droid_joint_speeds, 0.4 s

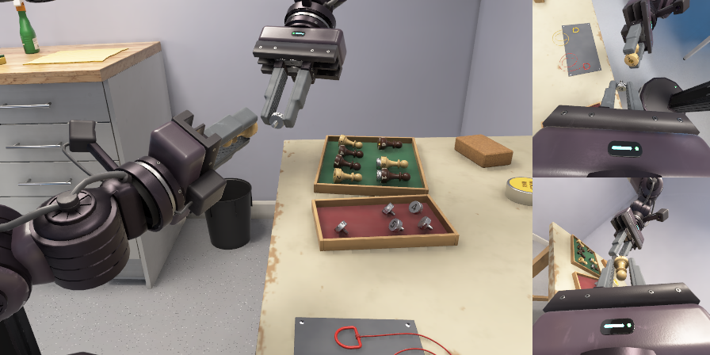R joints 69 5 -107 72 27 32 -160, 444 285 193, -14 98 16, 53 -6 85, 26. L joints 106 96 -103 104 -66 40 -139, 435 357 191, 25 -70 -67, -93 -37 4, 19. Torso joints 691. Camera 803 -10 350, -67 61 -43, 69 72 -5

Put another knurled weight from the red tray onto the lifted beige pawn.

[0.00, 0.00, 0.00, 0.01, 0.00, -0.01, 0.00, 1.00, -0.03, -0.25, 0.06, -0.15, -0.20, 0.23, -0.44, 1.00, 0.000]
